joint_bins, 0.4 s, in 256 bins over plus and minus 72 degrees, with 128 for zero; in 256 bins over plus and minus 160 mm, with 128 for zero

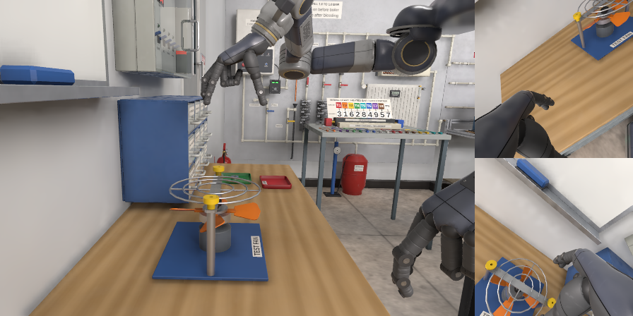R joints 14 89 -70 89 53 -97 67, 535 -5 337, 0 0 -100, 100 0 0, 96, tips 15 -12 123, 23 106 124, 6 106 125, -10 40 67, -21 39 60. L joints -59 -25 107 126 51 -106 -19, 279 364 164, -16 -11 -98, -99 3 16, 96, tips 15 12 123, 23 -106 124, 6 -106 125, -10 -40 66, -21 -39 60. Torso joints 535. Base. Camera 521 693 359, 1 -98 -21, -100 -1 2

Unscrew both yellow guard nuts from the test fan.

128 128 128 128 128 128 128 255 128 128 128 128 128 128 128 128 128 128 128 128 128 128 128 153 157 108 128 111 126 101 255 128 128 128 128 128 128 128 128 128 128 128 128 128 128 128 129 128 128 128
